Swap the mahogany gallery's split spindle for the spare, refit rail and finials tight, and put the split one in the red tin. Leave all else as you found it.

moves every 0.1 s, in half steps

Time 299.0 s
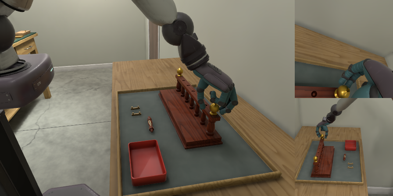C529 R547568358498600499597502475037t516521624i523572625m506573625r490539565l479540558e460454378

R500492497503414497500l500500501e483502292
R501490496503414497500l500499501e480524301
R501492496501408499500
R503492497503394497500
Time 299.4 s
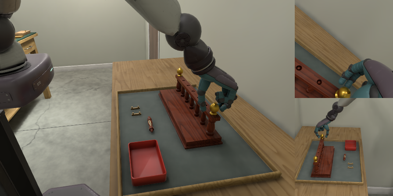C529 R548568358498600499596502527037t516521624i523572625m506573625r490540566l478539559e457456345

R501492496504382498500
R501492493504370498500
R501492490504364498500
R500494492504360498500
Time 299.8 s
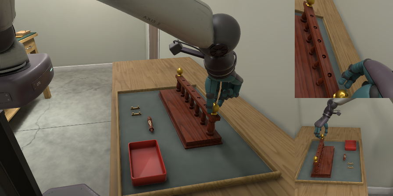C529 R548567358499600498551502586037t516521624i523572625m506573625r490540566l478539559e457476320

R497496492503360500500m500501500
R497498494503362500500t500507499i500497499m500497499r500500499
R496500496501374501500t499501500i500499500m500499500r500501500
R496500499503412503500t500508499i500496500m500496500r500500499l501500499
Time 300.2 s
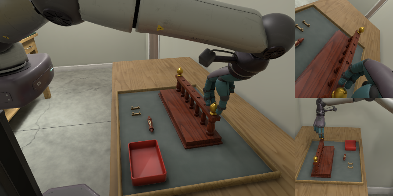C529 R549567357501600500476501597033t515524624i523571625m506572624r490541566l478539559e471495327

R496498499500454503500t500503501i500496501m500496501r500500501l501500500
R494498497t500509501i500490500m500489501
R494498497499496501500t500501500i500499500m500499500r499500500
Rt501513496i499493498m500494497r500500497l500501498
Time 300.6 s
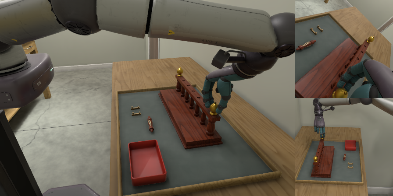C529 R548567357500600500464500593022t515529624i523565625m506566625r490540566l479539559e475500333

R497500500500510500500t502522492i499490496m500491495l500500497
R499498501500548500500t502523492i499489496m500490496r500500497
R497498503500590500500i499489496m500490496r500500497l501500498
R497498503500622500500i498489497r500500497l501501498
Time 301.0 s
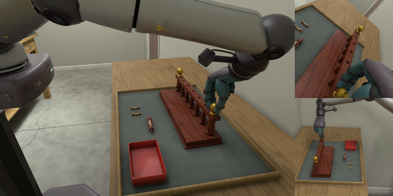C529 R548567357499600499495501600018t515531623i524563624m506564624r490540562l479539556e470495327

R494498503501636499500t503522492r500500497l501501498
R496498504501640499500r500500497l500500498
R497498503500640497500
R497500503499636499500m499490497r500501497l500500498
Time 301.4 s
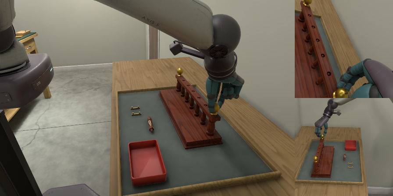C529 R548567357499600499569501572018t514531624i524563625m506565624r490540559l479540553e457476320

R497500503499632499500
R497500503500618497500
R499500501500604497500t505522492r500501499l500501499
R497500500499592499500e520448696
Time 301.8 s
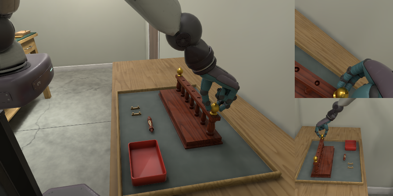C529 R548567357499600501599501512018t515532623i524563625m506565624r490541557l478541552e456456344

R497500500497588500500e520474705
R499500501497586500500r499501499l500501499
R500500500497584500500e515520702
R500500500497590500500
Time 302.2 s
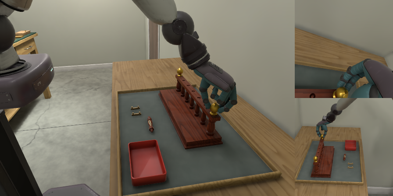C529 R548567357500600501592501462017t516532623i524564625m506565624r490542556l478542551e459454377

R500500497496606502500e513576698
R500498500496624502500
R500498500496636502500
R500498500496640502500t500522492i498488496m500492497r500501500
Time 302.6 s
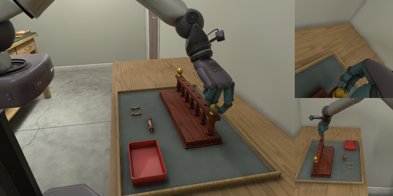C529 R549567357500600501544501410017t518531624i524563625m506563624r490542556l478542551e462467406

R500498500496640502500
R499498499496640502500
R499500501499640501500
R497500500499626501500
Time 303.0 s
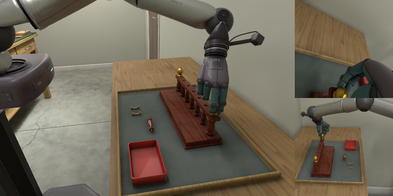C529 R549567357501600500463500407018t515531624i524563625m506564625r490543556l478542551e472487408

R494498500500584503500
R494498500500542503500
hold
hold
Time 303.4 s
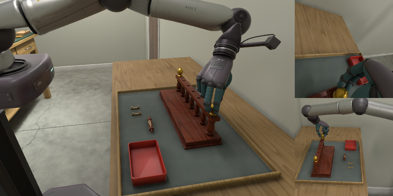C529 R549567357501600499439500420018t515531624i524563625m506564625r490543556l478542551e478495399

hold
Rt502520493i498490497
R497498503501494501500t501509498i499495499m500496499
R497500503501456501500t500499500i500501500m500501500
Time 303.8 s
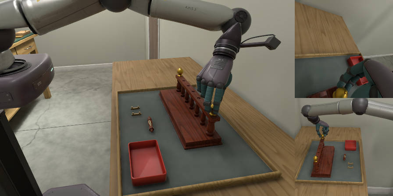C529 R549567357500600500441500419019t516531624i524564625m506565625r490543556l478542551e478495399

R499500501500410500500t500497500i500502500m500503500
R497498503500376500500t500496500i500504500m500504500
R497498503500362500500t499492500i500507500m500507500r500499502l500499501
R496498502499358501500m500506500r500498506l501498505
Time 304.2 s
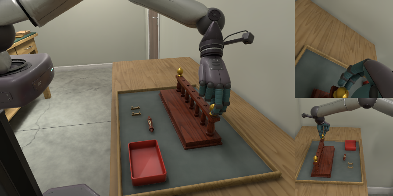C529 R549567357499600501506501400031t515524624i524570625m506571625r490542557l478541551e469482411

R494498500499358499500m500503500r500499504l500499504
R494500500499358499500r500497504l500500504
R494500500501360499500r500498504l501499504
R497498500500376497500
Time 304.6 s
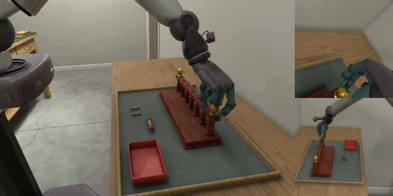C529 R548568357498600501577502436036t515521624i524572625m506573625r490539563l478539557e461463401

R500494500500392497500l501499503
R500492503500406497500r500501501
R499492501500412497500m501500500r500501501e485478295
R499492499503414497500r500501501e481502294
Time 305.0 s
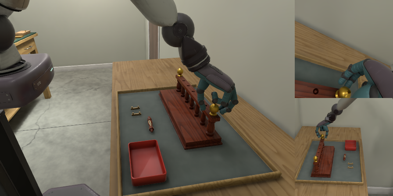C529 R547568358498600499599502487036t515521624i524572625m506573625r490540565l479539559e459453369

R500492497503414497500e478526300
R503492497503406497500e477554301
R501492499503394497500
R501490496504380498500
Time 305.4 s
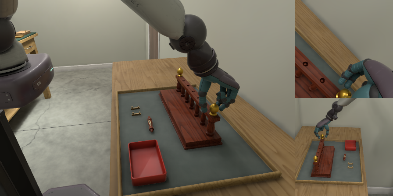C529 R547568358498600498590502543036t515521624i524572625m507573625r490540566l479539560e456460337

R501490493504370498500
R501492490504364498500
R498496490504360498500t501509499i499495499m499496499r500500499l500500499
R497498492503372500500t500501500i499500500m500499500r500500501l501500500
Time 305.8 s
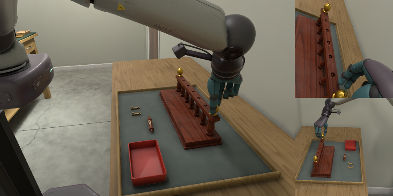C529 R548567357500600499533501595030t515525624i524569625m506571625r490540565l479539559e459482319

R496498496503412500500t501511498i499494499m500494499r500500499l500500499
Rt501517496i499491498m500492498r500500497l500500497
R496498499501484501500t502525492i499487497m499488496l501500497
Rt503525491i499489497m499490496r500500497l501501497
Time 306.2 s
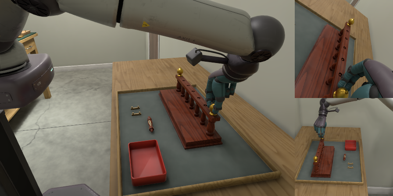C529 R548567356500600500504500600018t515531623i523564624m506565623r490540563l479539557e466491321

Rt503526490i499487496m500488495r500500497l501501498
R497498503500514500500m500487496l500500498
R497498503500556500500t503526490i498486496r500500497l500500498
R496498504500600500500t503527489i498487496l500500498
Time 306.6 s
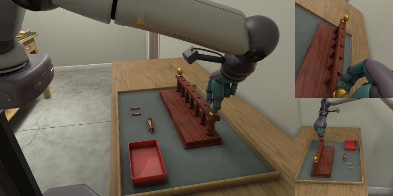C529 R548567357499600500521500598017t515531623i524562624m506564624r490540559l479540554e464489320

R496500504500628500500i498488496r500501497l500501498
R496500504500636500500
R497502506499636499500
R499504504499630499500r500501499l500501499
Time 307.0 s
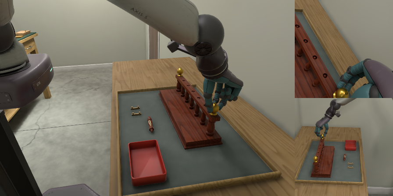C529 R548567357499600500584501554017t514531623i524562624m506564624r490541557l478541552e455469323

R497502503499616499500
R499502501499600499500
R497502500499590499500t506528489m500487495r499501499
R497504500499586499500e522478706
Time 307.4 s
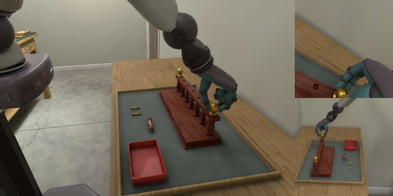C529 R548567357499600500600501497017t515532623i524562624m506564624r490542556l478542551e458454353

R497504500499586499500
R499502501499586501500e513526698
R500504500499594501500e510550695
R499504499497608503500
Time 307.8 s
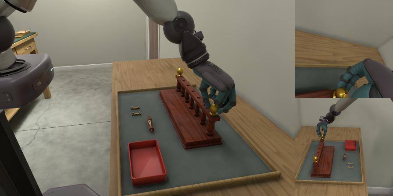C529 R548567357499600502585501447017t516532623i524563624m506564624r490542556l478542551e460456386

R499502499496622502500
R500502500496634502500
R500502500496638502500
R500504500497640500500
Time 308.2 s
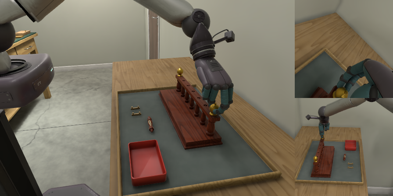C529 R549567357500600501524501403017t517532623i524563624m506564624r490542556l478542551e464474411

R499504499497640500500
R499504499499642501500
R496504499499624504500
R496504499499582504500
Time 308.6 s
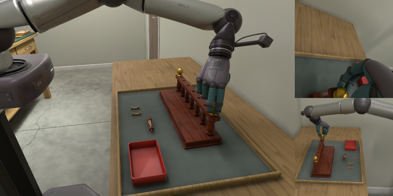C529 R549567357501600500449500414017t515532623i524562624m506565624r490542556l478542551e475492404

hold
hold
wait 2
R494502500t503517495i498492498m499492497
Rt501503500i500499500m500498500
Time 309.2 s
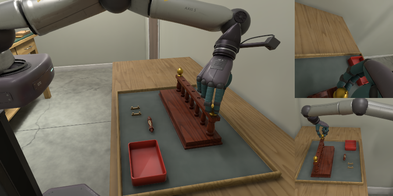C529 R549567357500600499440500420017t515531623i524562624m506565624r490542556l478542551e478496400

R494502500501500501500t500498500i500502500m500502500
R494498500t500497500i500504500m500504500
R496476502t500493500i500508500m500507500r500499501l500499501
R496450502t500492500i500508501r501497503l500499504
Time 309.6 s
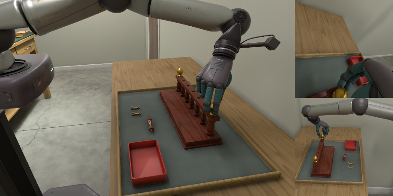C529 R548567357500600500440500420027t515526624i524567625m506569625r490542556l478541551e478496400

R499434501t500494500i500505500r500499506l500499503
R497434500t500498500i499502500r500500505l501498503
R499454499r500500503l501498503
R497476497m500500501r500500502l501499503
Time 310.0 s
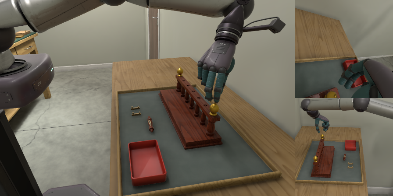C529 R549556357500600500440500420036t514521624i524572625m506572625r490540562l478539556e477491399

Rr500500502
Rr500500502l500500502
Ri500500501r500500502
Rr500500502
Rl500501501
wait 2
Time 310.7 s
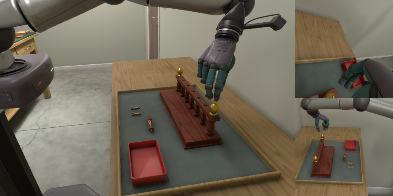C529 R548556357500600500440500420036t514521624i523572626m506572626r490540566l478539560e477490399

R498500496
hold
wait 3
Rt500499501i500502500m500499499
Rt500492502i499510502m499491495
